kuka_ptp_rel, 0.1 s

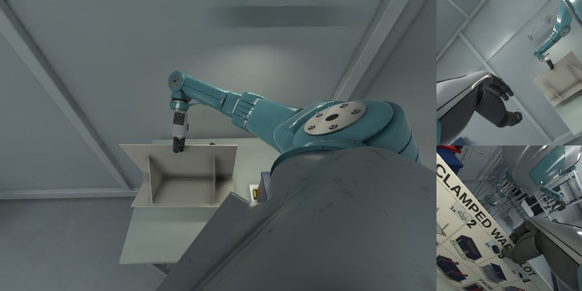R joints 48 40 -34 55 89 -105 -125, 449 -340 1001, 10 15 -98, -59 81 6, 0, tips 15 41 124, 21 52 125, 5 54 125. L joints -29 27 41 130 107 -67 -56, 297 289 1139, 40 -51 -76, -52 56 -64, 40, tips 15 -20 124, 22 -74 125, 4 -74 125. Torso joints 465. Base. Head -54 49. Camera 73 -63 1519, 39 -53 -75, -81 -59 0

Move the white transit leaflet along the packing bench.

R: PTP_REL {A1 0.35, A2 0.55, A3 0.50, A4 0.68, A5 0.67, A6 -1.15, A7 0.80}
L: PTP_REL {A1 0.04, A2 0.03, A3 -0.05, A4 -0.02, A5 -0.04, A6 0.03, A7 0.03}
L: GRIP(40.1)
